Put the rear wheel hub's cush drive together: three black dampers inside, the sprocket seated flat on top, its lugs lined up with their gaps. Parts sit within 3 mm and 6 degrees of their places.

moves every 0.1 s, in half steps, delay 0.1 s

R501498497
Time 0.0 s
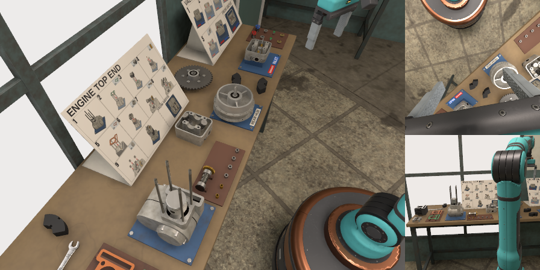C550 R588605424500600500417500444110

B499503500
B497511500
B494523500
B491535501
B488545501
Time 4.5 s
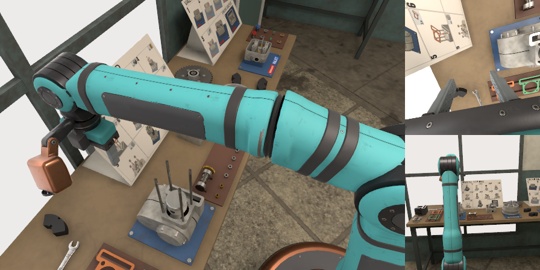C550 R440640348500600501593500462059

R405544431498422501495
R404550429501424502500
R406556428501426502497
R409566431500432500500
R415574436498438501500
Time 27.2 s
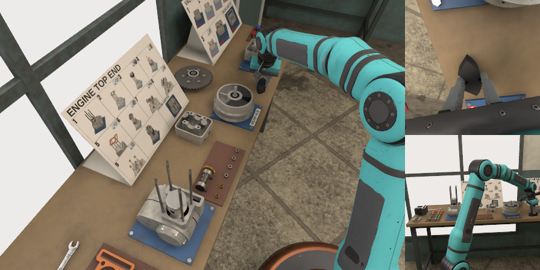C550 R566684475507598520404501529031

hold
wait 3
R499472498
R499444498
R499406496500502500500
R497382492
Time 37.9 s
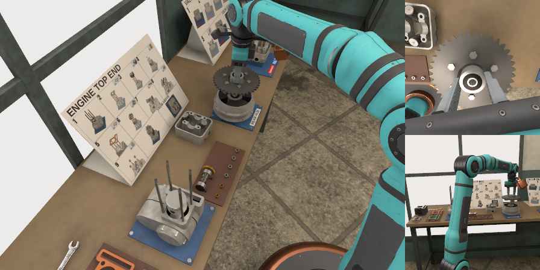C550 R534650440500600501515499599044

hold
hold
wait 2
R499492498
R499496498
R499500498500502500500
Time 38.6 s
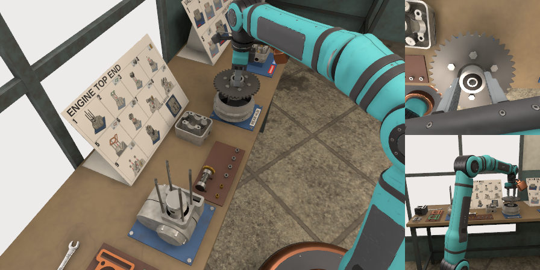C550 R534652440500600500515500599044

R499504498
R499504498
R499504498
R499502498
R499502498
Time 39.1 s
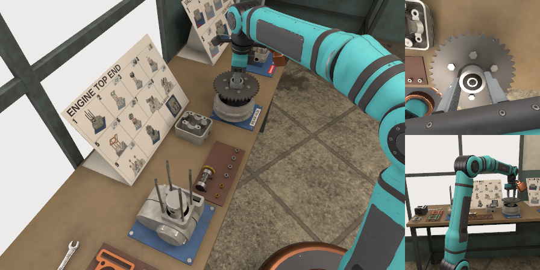C550 R534655440500600500516500599044

R499502498
R499502498
R499502498
R501504497
R501504497
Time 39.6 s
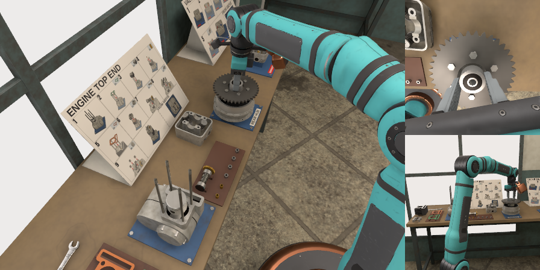C550 R534657440500600500516500599044

R501504497
R499502498
R499502498
R499502498
R499504498
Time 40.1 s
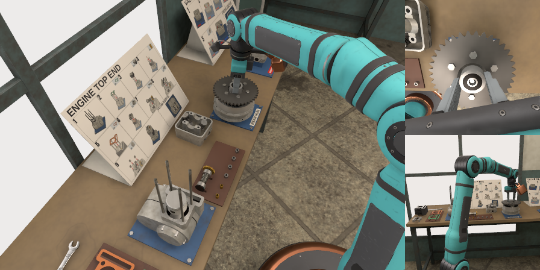C550 R534660440500600500516500599044

R499504498
R499502498
R501502497
R499502498
R501502497
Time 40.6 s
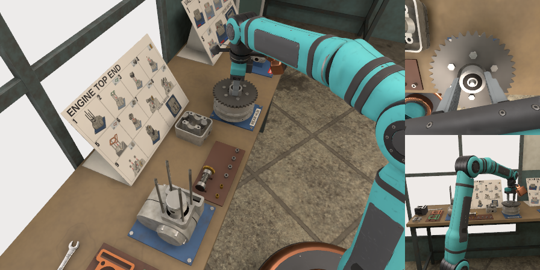C550 R534663440500600500516500599044

hold
R501500497500500500512
R499500498
hold
hold
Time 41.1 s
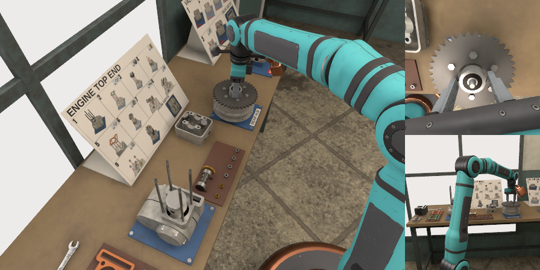C550 R534664440500600500516500599056

hold
hold
R501476497
R501450496500500500512
R503416491
R507396483500500500523
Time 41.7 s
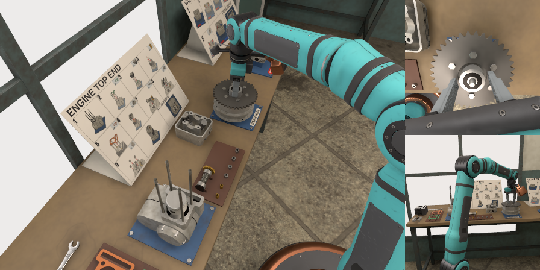C550 R534662440500600500516500599056

R513390468
R519398456
R520420451
R516442461
R509468476
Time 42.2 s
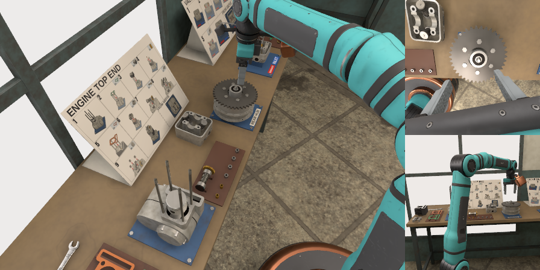C550 R537641434500600500516500599079

hold
hold
R501496497
hold
hold
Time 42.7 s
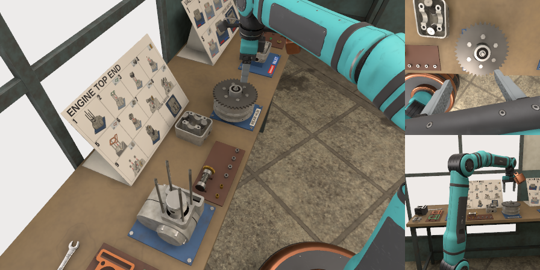C550 R538637431501600500516500599079

hold
hold
hold
hold
hold
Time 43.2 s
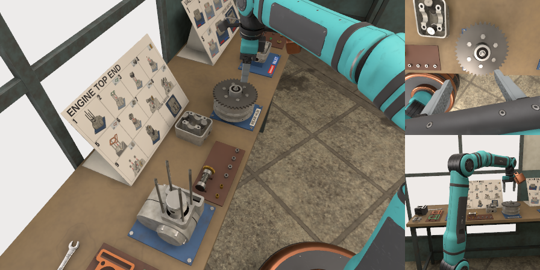C550 R538637431500600500516500599079

hold
hold
